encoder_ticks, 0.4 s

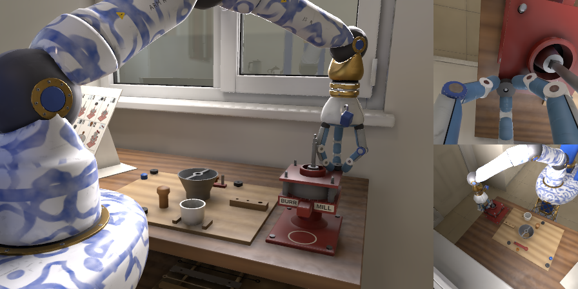R joints 15 53 -33 68 29 66 -120, 551 -314 132, 0 0 -100, 33 94 0, 19, tips 0 -17 146, 15 9 145, -15 9 145. Torso joints 529. Camera -244 -387 352, 89 41 -23, 42 -91 0
2221,2655,1675,2826,2374,2798,687,19,0,-17,146,15,9,145,-15,9,145,529

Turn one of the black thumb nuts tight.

2165,2688,1558,2828,2477,2828,1266,4,0,-2,139,-2,0,135,0,-1,136,530
